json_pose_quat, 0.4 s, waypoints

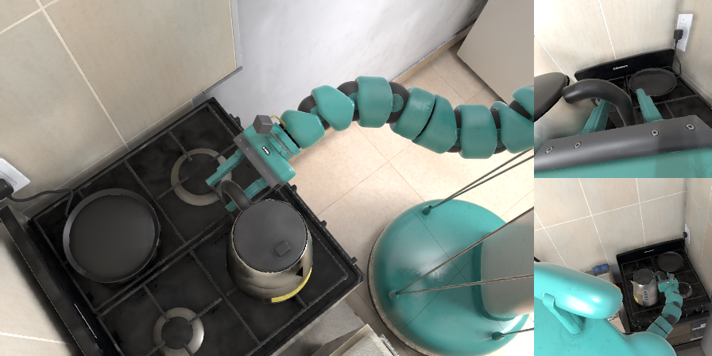R 709 107 196, 68 67 -29, 70 -71 0, 48. Camera 597 395 1113, 4 -33 -94, -99 -13 0
{"arm": {"position": [0.709, 0.107, 0.196], "rotation": [0.226, -0.744, -0.304, -0.550], "gripper": 0.048}}

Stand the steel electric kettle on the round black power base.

{"arm": {"position": [0.710, 0.107, 0.196], "rotation": [0.226, -0.744, -0.305, -0.550], "gripper": 0.000}}
